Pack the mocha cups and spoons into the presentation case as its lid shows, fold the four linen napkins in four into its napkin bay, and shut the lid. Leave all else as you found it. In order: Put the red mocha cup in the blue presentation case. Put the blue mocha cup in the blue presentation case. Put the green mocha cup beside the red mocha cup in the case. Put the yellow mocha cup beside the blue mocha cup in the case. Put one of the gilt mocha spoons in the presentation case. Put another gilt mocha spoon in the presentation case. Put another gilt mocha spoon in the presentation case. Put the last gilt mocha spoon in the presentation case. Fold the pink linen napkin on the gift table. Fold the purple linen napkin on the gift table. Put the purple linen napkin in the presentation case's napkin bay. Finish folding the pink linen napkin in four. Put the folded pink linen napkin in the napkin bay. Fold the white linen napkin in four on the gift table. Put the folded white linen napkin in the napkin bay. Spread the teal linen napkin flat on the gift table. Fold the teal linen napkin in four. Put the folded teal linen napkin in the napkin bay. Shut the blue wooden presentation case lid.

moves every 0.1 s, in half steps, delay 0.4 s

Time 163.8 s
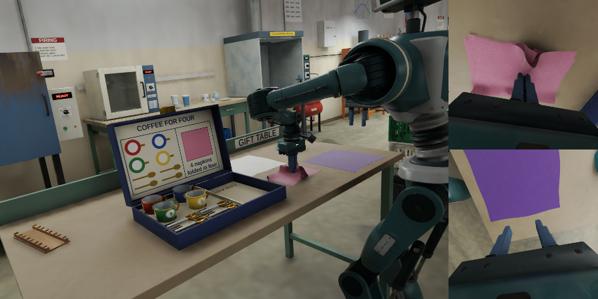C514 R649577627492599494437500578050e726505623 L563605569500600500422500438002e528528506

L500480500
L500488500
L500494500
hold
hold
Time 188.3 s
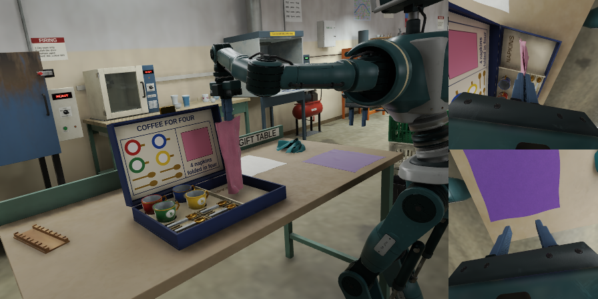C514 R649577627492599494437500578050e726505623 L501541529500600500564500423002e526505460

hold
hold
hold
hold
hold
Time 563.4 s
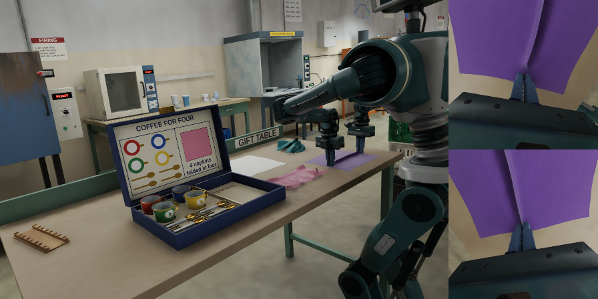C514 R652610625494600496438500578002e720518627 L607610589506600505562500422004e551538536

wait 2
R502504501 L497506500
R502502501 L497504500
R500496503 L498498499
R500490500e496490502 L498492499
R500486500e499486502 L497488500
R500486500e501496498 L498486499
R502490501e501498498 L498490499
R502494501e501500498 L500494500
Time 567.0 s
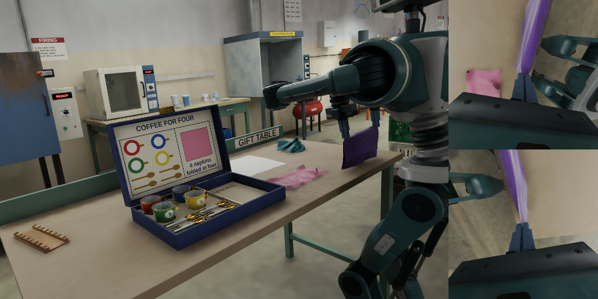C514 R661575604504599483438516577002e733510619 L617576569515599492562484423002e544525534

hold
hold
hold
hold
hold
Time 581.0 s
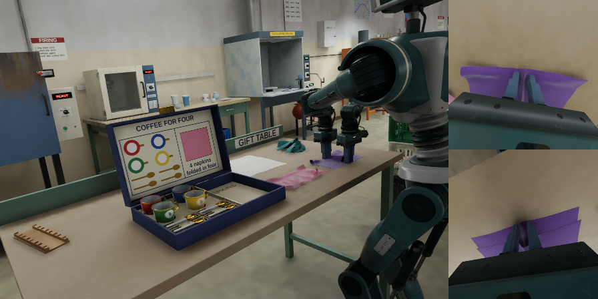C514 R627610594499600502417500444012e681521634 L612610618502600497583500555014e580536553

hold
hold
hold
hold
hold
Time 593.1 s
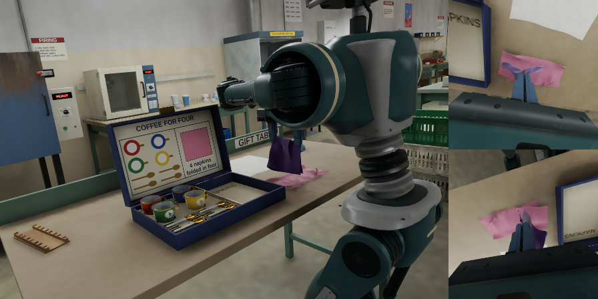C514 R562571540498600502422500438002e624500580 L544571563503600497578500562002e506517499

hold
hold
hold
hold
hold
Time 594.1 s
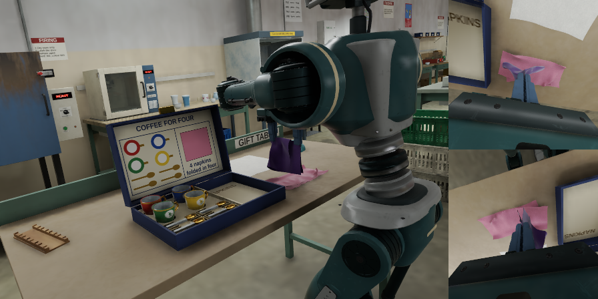C514 R562571540498600502422500438002e624500580 L544571563503600497578500562002e506517499

hold
hold
hold
R496504499 L496504499
R491508498 L491508498
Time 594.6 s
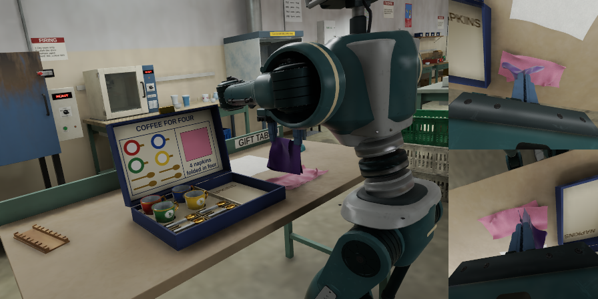C514 R562571540498600502422500438002e624500580 L544571563503600497578500562002e506517499

R484516498500498500500 L481516499500498500500
R477524498500496500500 L474522495500496500500
R471526496 L469526495
R468524493500498500500 L467526491500498500500
R467520488500498500500 L467522488
R466518485 L466518485
R467514481 L467514481
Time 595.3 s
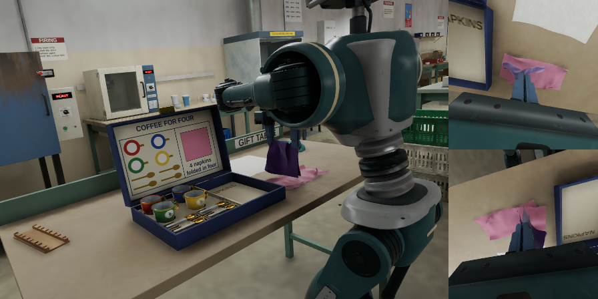C514 R559574540498600502422500437002e620502581 L541574562503600497578500563002e504518498

R467510478 L467510478
R468506476500500500500 L466506475
R467504473501500498500 L467504473
R469502472 L470502473
R469500472 L470502473501500498500
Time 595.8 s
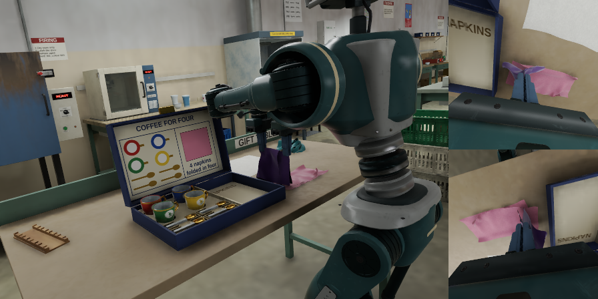C514 R550579537499600502423500436002e609505580 L532579559503600497577500564002e496521493

R470500473 L469502472
R469502472 L469502472
R469504472501500498500 L470504473501500498500
R470508473e455498480 L470506473
R470510473501500498500 L470510473501500498500
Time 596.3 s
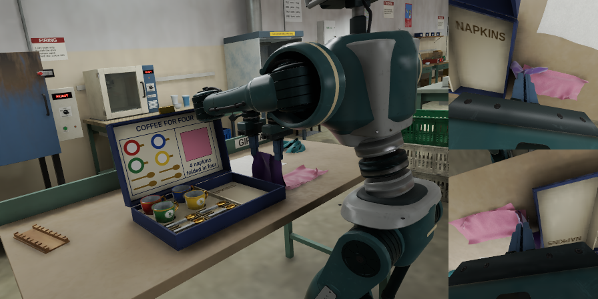C514 R541580529499600502423501436002e595507576 L523580551503600498577499564002e485522485

R472512474502500497500 L470512473502500497500
R472514474502500497500 L470516473
R472514474504500498500 L471512476502500497500
R472514474 L473514475
R472512477501500498500 L475512477502500497500
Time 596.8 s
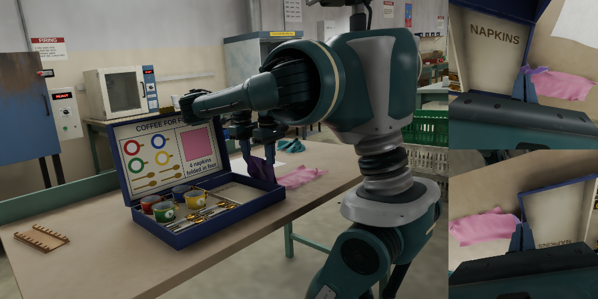C514 R534582523501600503423502436002e586507571 L515581545504600499577497564002e479522478

R480508483 L480510483
R488506489 L486506489
hold
R498500499
R498500499 L501500498
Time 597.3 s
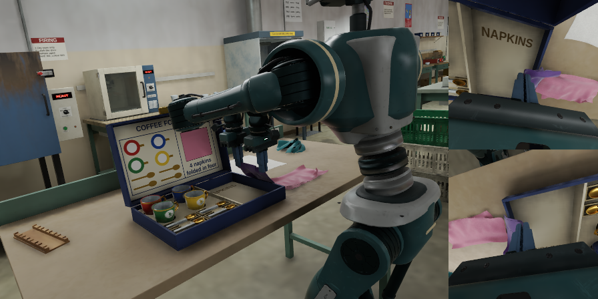C514 R526586516503600505423506436002e575510564 L508585538507600501577494564002e473525469

R498500499501500498500
R500500500
hold
hold
hold
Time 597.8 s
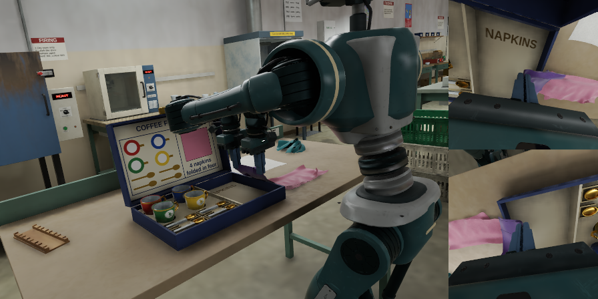C514 R525586514503600505423506436002e574510563 L506586537508600501577493564002e472525467

R498502499 L497502498
R495506496501500498500 L494506495501500498500
R490512490502500497500 L489512492502500497500
R485516487502500497500 L487516488504500495500
R483518485504500495500 L483518485504500495500
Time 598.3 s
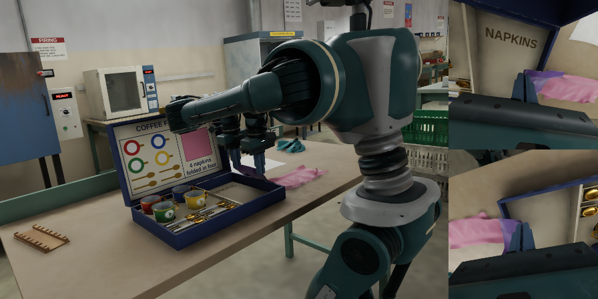C514 R525586514504600506423507436002e573510563 L506586536508600501577493564002e472525467

R483518485505500496500 L483518485504500495500
R485518484505500496500 L483518485504500495500
R485520484504500495500 L483520485504500495500
R483520485504500495500 L483520485504500495500
R483520485504500495500 L483520485504500495500
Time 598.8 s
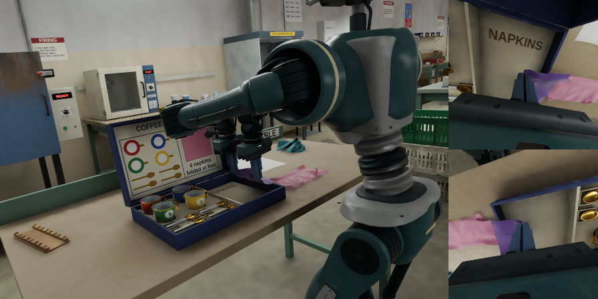C514 R521590512507599508424511436002e569512559 L503590534511599504577489563002e470527462

R485520487504500495500 L483520485505500496500
R485520487502500497500 L483522485505500496500
R483520485504500498500 L485522487504500495500
R483520485505500496500 L483520485504500495500
R483520485504500495500 L483520485504500495500
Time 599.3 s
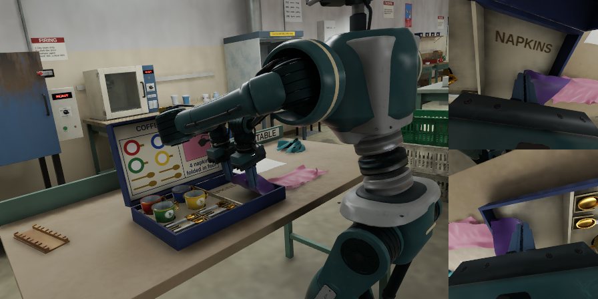C514 R517595508512599512424517437002e562516551 L499595530515599507576484563002e468530455

R483520485502500497500 L483518485504500495500
R483520485502500497500 L483518485
R485516487502500497500 L483518485502498497500
R488512489 L487512490
R493508492501498498500 L492508494501500498500
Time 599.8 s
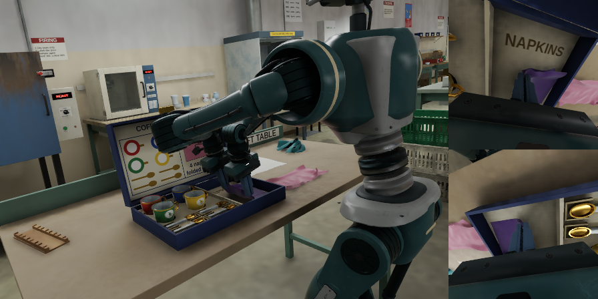C514 R513601504515598515425522438002e557520543 L495600526519598511575478562002e466532449

R497504498
hold
hold
R500502500500502500514 L502502501502500501514
R502504501 L502504501
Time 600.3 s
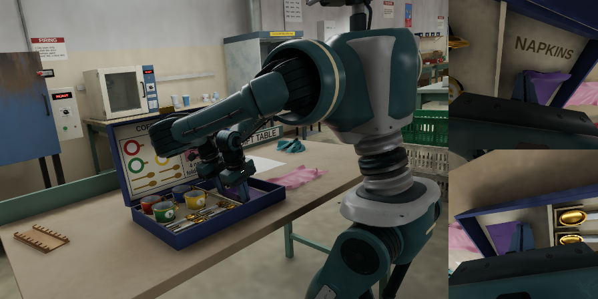C514 R510604501518597517426525437002e554523536 L491604523522597512574476562002e465534444

R502504501499500502500 L502506501499500502500
R502504501
L502502501
R502502501
hold
hold
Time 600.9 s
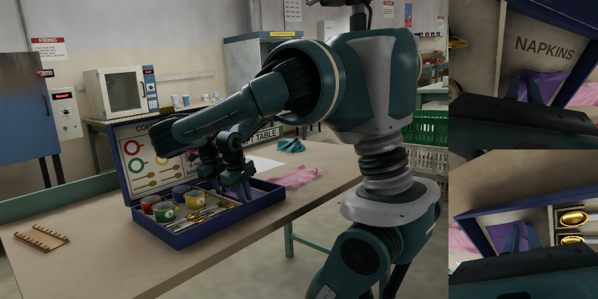C514 R510605501517597517425524438016e555524536 L492605523521597513575476562016e466534444

R498500499498500503500 L498500499499500502500
R495502496496500505500 L495502496496500505500
R492502494493500510500 L492502494491500508500
R490500493490500513500 L490500493488500513500
R492492494492500511500 L493492492492500511500
R494482495494500508500 L496482495494500508500
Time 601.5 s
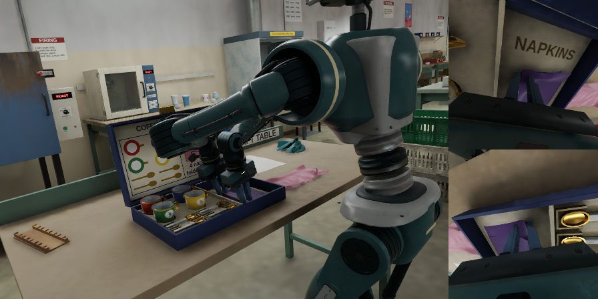C514 R510605501516597516425523438016e555524537 L492605523520597512575477562016e466534445

R496474495 L495474496
R498470499498500503500 L500470500496500502500
R503468502496500502500 L502466501498500503500
R506464505495500504500 L506464505496500505500
R510460510496500505500 L510460510495500506500
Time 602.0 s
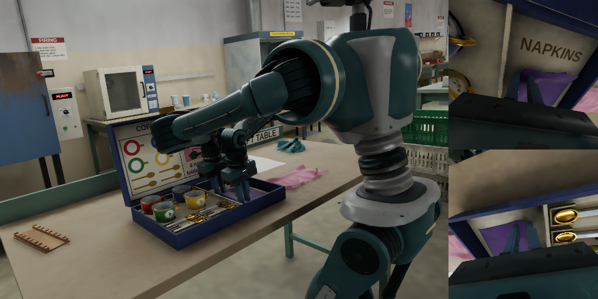C514 R508604500508599510424512436016e557523541 L490603522512599505576488564016e466532447

R513456512495500506500 L515456513494500505500
R517456515495500506500 L518456516495500504500
R520458517495500504500 L521458518496500505500
R525464523496500502500 L528462523496500505500
R531468528498500503500 L533468527
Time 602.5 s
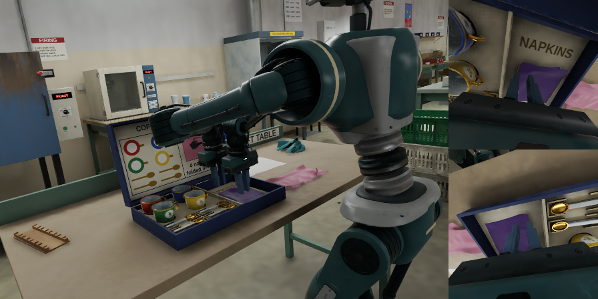C514 R509595500504600506423507436016e559518546 L491594523508600502576493564016e465528450

R535472531498500503500 L535472531498500503500
R533474529 L533474529
R526480522499500502500 L525480523499500502500
R515488513 L515486513
R507494508 L505494506
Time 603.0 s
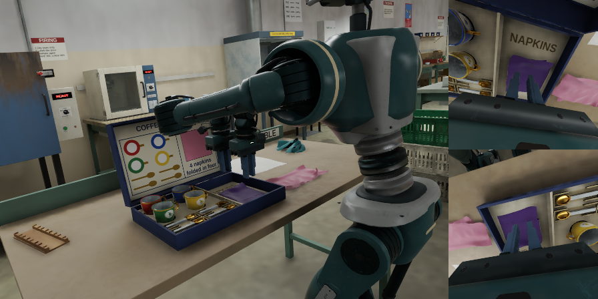C514 R515584506500600503423501436016e567511557 L497584528504600498577498564016e467524459

hold
R500500500 L500502500
hold
hold
L500500500
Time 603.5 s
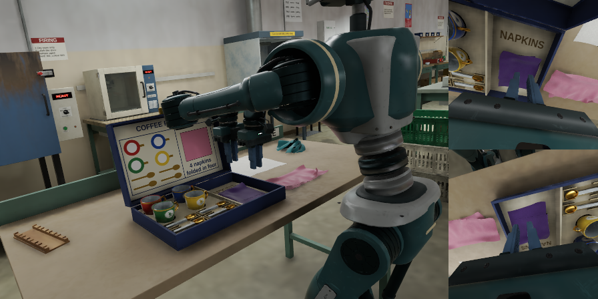C514 R521580511498600502423500436016e573508563 L503579533503600497577500564016e470522466

B500499500
B500496500
B500490500
B500484500
B500479501
B500475501
B499471501
B499468500
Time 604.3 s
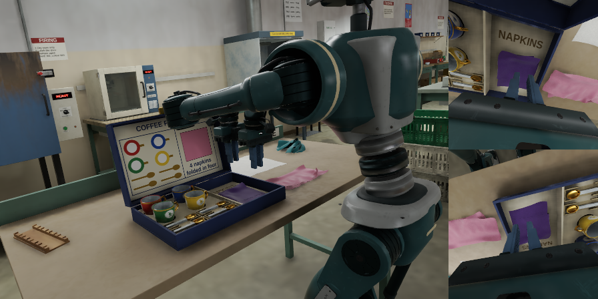C514 R522580512498600502423500436016e575508564 L504579534503600497577500564016e472522467

B500465500
B500463501
B500463501
B499463501
B499464501
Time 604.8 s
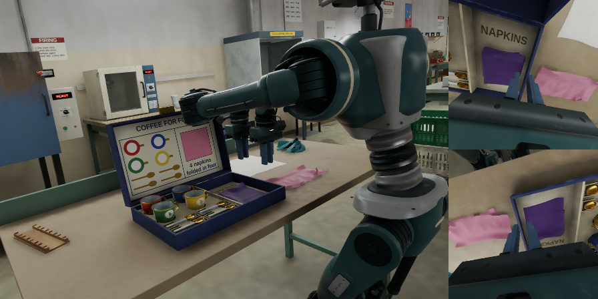C514 R533580521498600502423500436016e585508573 L514579543503600497576500564016e482522475

B500465501
B500467501
B500470500
B500474500
B500478500
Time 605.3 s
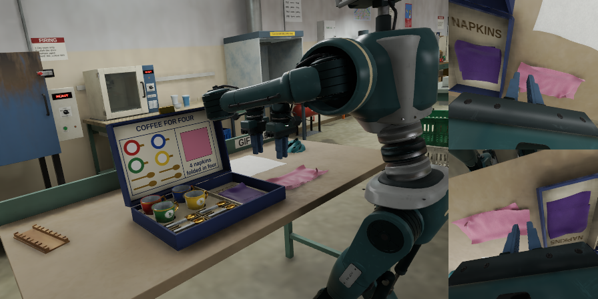C514 R547580533498600502424500436016e599508585 L529579555503600497576500565016e497522488

B500483501
B500489501
B500494500
hold
hold
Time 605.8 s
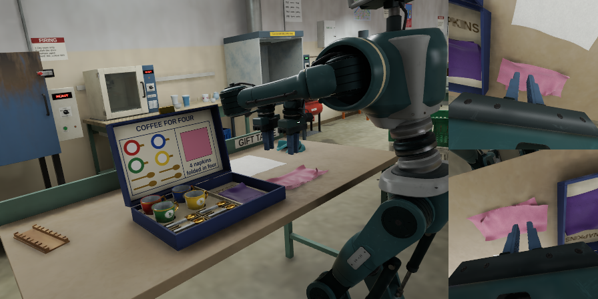C514 R559580544498600502424500435016e610508595 L540579566503600497576500565016e508522498

hold
R509502504500500500515 L497500498500500500514e497506498
R519502511 L495502496e496510495
R533504522 L492502491
R547504530500502500500 L488502489
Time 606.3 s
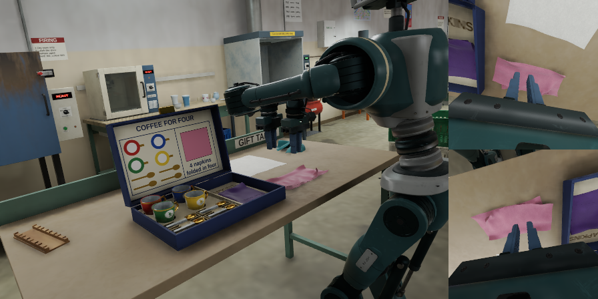C514 R561580546498600502424500435016e613508598 L542579568503600497576500565016e511522500

R558510533 L487506488500502500500
R558510536500502500500 L487506488
R554510535501506498500 L488506486
R548508533500512497500 L491508486500502500500
R540508530498520499500 L495508484
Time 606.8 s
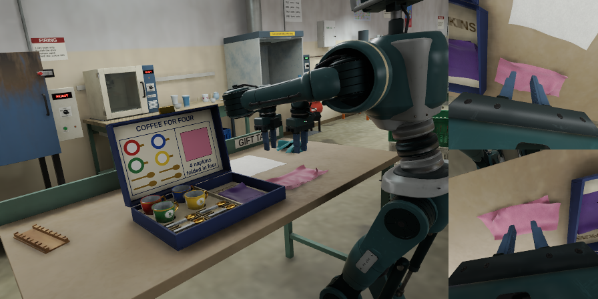C514 R568580550498600502423500436031e619509602 L541580566503600497576500565030e510523498

R533510529498528499500 L500510483498502499500
R527512527498532499500 L503510482498502499500
R525512526498532499500 L502510484500502500500
R525510526500534500500 L502510484
R525510526500534500500 L503510482500502500500
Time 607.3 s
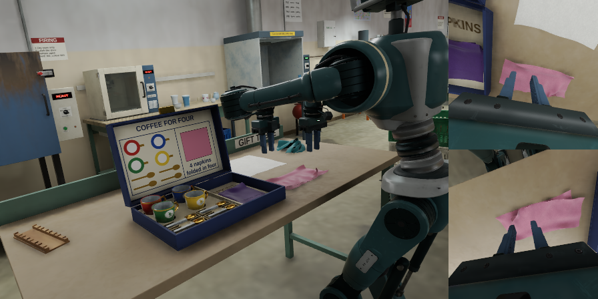C514 R581583558499600501418499443031e633509610 L538581562503600498577500564030e508524494

R524510525498532499500 L504512481500504500500
R522510524498532499500 L506512482
R517512520498532499500 L509512482500504500500
R511512518498532499500 L511510481
R505512516499532502500 L515512479500502500500
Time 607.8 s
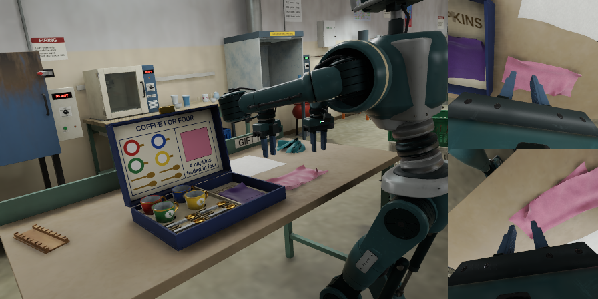C514 R588585566499600501405500470031e643511613 L539584558503600497578500562030e507525490

R502512511499534502500e509502502 L518512479500502500500
R502512511497534500500 L518512479499504502500e498502493
R502510511497532500500 L518512479e499502494
R502510511497532500500 L519510481500504500500
R502514511497532500500 L520514480
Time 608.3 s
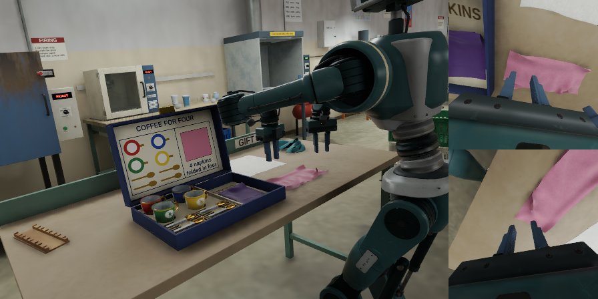C514 R592588571500600499400500499031e650514615 L541587553503600497580499560030e506527487

R499512512497532500500 L519514477498504499500
R500514510499532502500 L522516477
R498518506499532502500 L527520473500504500500
R496522505499532502500 L533526469500504500500
R496524502500532500500 L535530466500506500500
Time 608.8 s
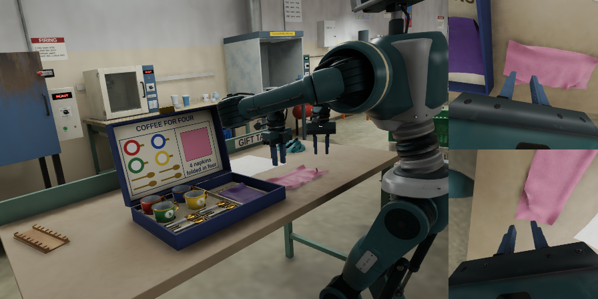C514 R592592574499600497404500529031e653515615 L546590547502600497582500558030e505528485

R494524501500530500500 L534530468
R497520498499522502500 L526522475500504500500
R497512500499514502500 L517514483
L509506492
R498502499500502500500
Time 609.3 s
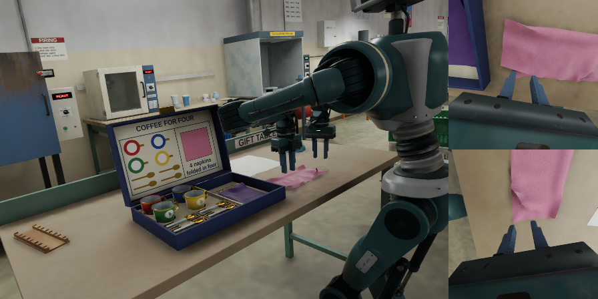C514 R592597575497600497417500556031e654519615 L554596539502600497584500554030e506532483

hold
R500500500
hold
hold
hold
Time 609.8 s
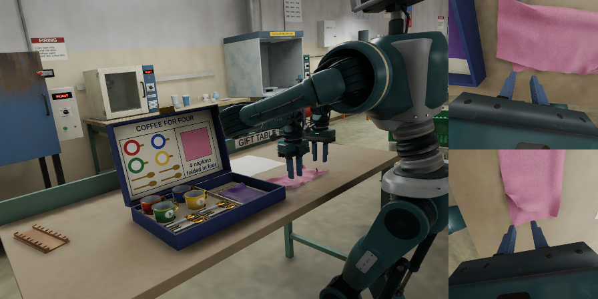C514 R591600575497600496425500566031e654521615 L558599535502600497585500553030e506535482

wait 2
R500504500 L500508500500498500500
R500510500 L501516498500496500500
R501518498501500498500 L502528497502494501500
R500524497 L502534497502492501500
R498526499 L502534497502492501500
R500524500 L502526501
R500518500 L499518502500500500500
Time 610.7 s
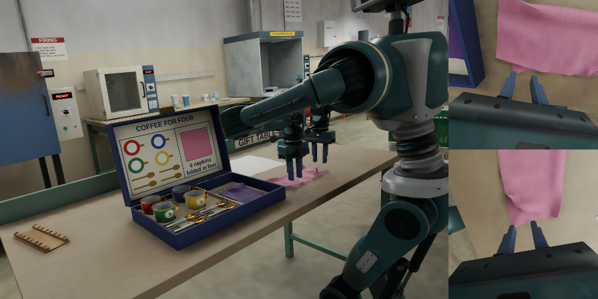C514 R591601575497600496425500566031e653522615 L558602535502600497584500554030e507535482

R500514500 L496512505
R500512500 L492506507
R500512500 L493502510
R500512500 L495504506
R500512500 L498508503
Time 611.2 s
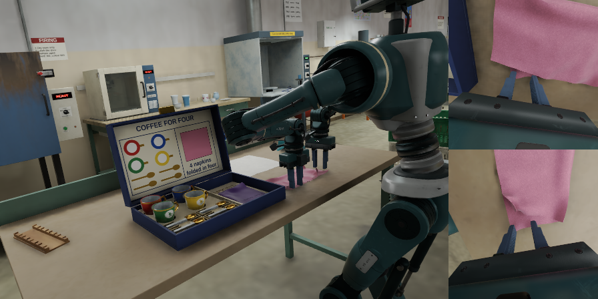C514 R591607575497600497425500566031e652525614 L558609535502600498582500558030e508539481

R500510500
L498508499
hold
hold
R500506500500500500490 L498508499497500500490
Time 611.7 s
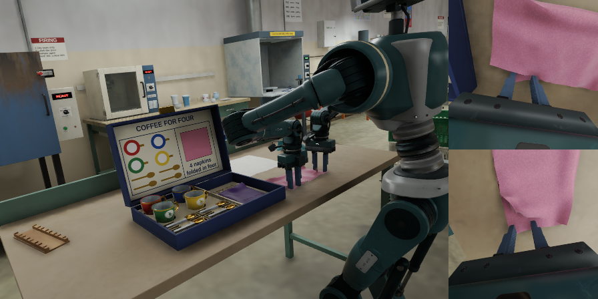C514 R591610575497600497425500566031e652527614 L557609537502600498582500557030e508539482

R500506500500500500490 L498508499497500500490
R502504501500500500490 L498508499499500502490
R500504503500500500490 L498508496499498502493
R499504502500500500496
R499504502500500500504
hold
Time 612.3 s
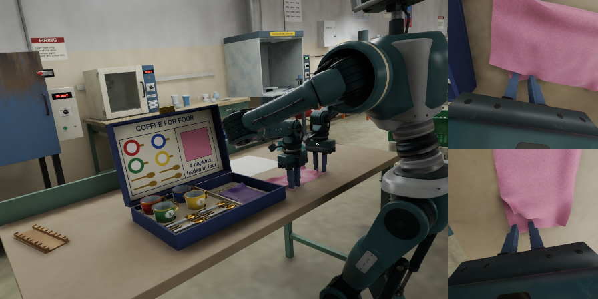C514 R591610575497600497425500566021e651527614 L557609537502600498582499557017e508540482

R502504501500500500492 L498508496497500500493
R502504501500500500492 L498508496497500500493
R502504501500500500493
L498508496497500500495
R500504500500500500495
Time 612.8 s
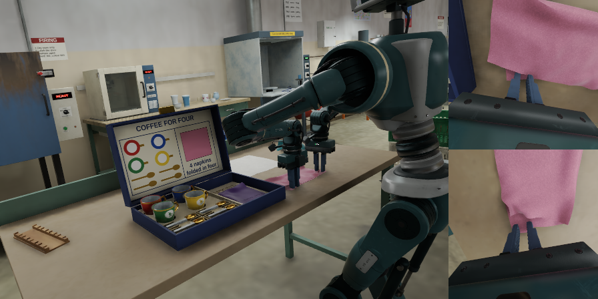C514 R591610575497600497424500566016e651527614 L557609537502600499582499558009e508540482

hold
hold
hold
hold
hold
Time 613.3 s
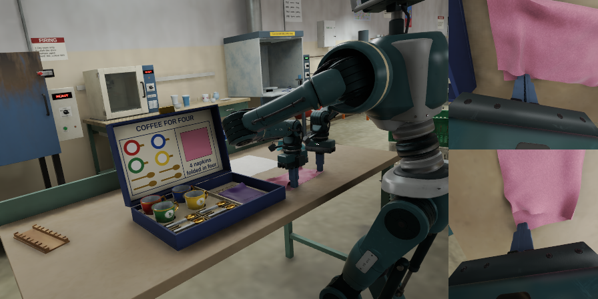C514 R591610575497600497424500565000e651527614 L557609537502600498582500557001e508540482

R502502501 L498506496
R502500501 L498504496
R500494500 L500498497
R501488498 L501492496
R501484498 L502486497
R501484498 L501484498e494486501
R500488500 L500488500
R500492500 L500492500
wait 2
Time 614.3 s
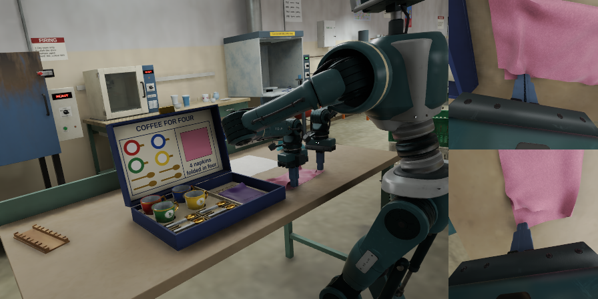C514 R591608575497600497424500565000e652526614 L557608536502600497582500558001e508539482

hold
hold
hold
R501502498
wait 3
R498498499500498500531 L500496500
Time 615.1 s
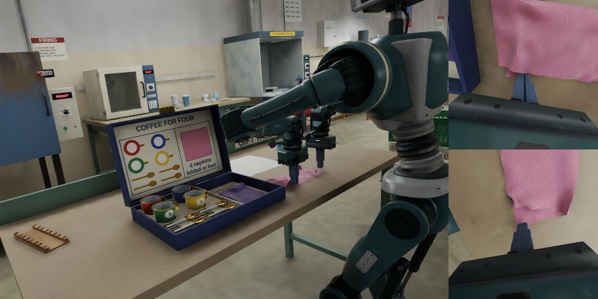C514 R591606575497600497424500565000e652525614 L557606536502600497582500558001e507537482

R498494499500496500500 L499490502
R498490499501492498500 L498482503
R500486500503488500500 L495476504
R500484500503486500500 L495472504
R500484500501486498500 L496472505
R497484498501484498500 L495474506
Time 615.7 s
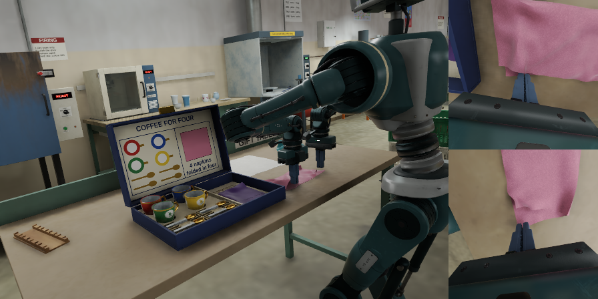C514 R591606574497600497424500564006e652525614 L557605536502600497582500558001e507537482

R496484495501482498500 L494474508
R496486495501476498500 L491474508
R495486494501472498500 L491476508
R495488494501470498500 L490476510
R494488491503470500500 L492476511
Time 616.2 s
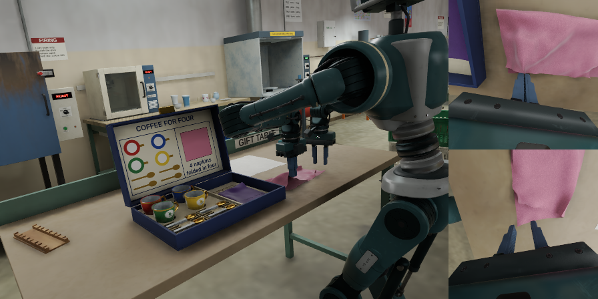C514 R591602574499600498416500554031e651522614 L556598538502600497582500558001e506534483

R494488491502472501500e484482498 L492478511
R495488494500474500500e487484498 L493480510
R495490496501480498500 L492484507
R498494496501488498500 L496490505
R500498497500494500500
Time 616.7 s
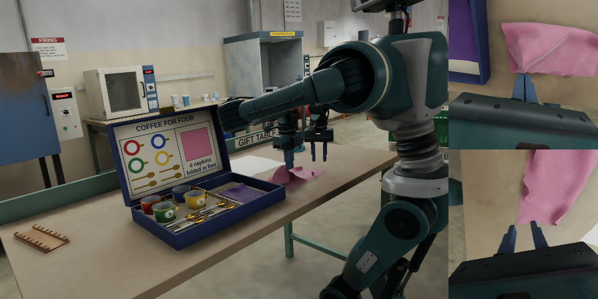C514 R590598572500600499405500532031e648519614 L554592540501600497582500558001e505530483

hold
R499500502 L500500500
hold
R500500500500500500503
R502500501500504500500 L496498505501502498500
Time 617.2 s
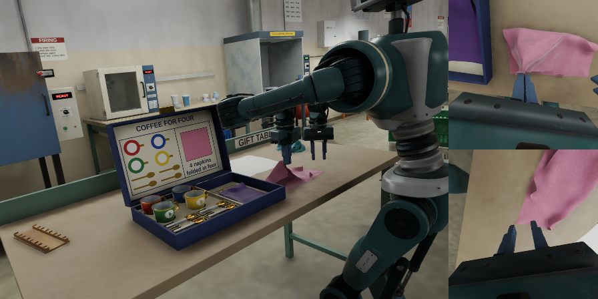C514 R589596571500600500401500517031e646517614 L552588542501600497582500558001e505528484

R505500504500510500500 L490496513
R508498509500518500500 L485492524500504500500
R512496511500526500500 L479490535500508500500
R515496513500532500500 L476488539500510500500
R516496512500532500500 L475488541500510500500
